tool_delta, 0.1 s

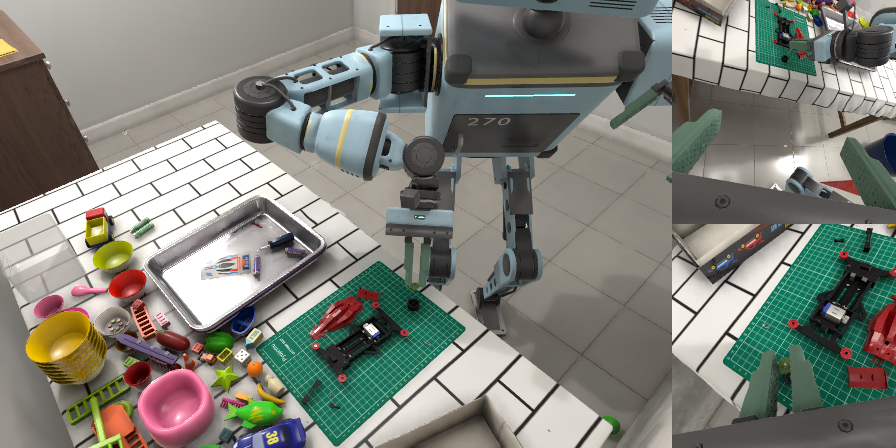R 101 613 501, -10 71 -70, -99 0 14, 12. L 461 429 598, -77 61 -18, -42 -27 86, 110. Camera 691, -4 69 73, 100 6 0

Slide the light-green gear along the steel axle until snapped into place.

R495499504500500500488 L500500500
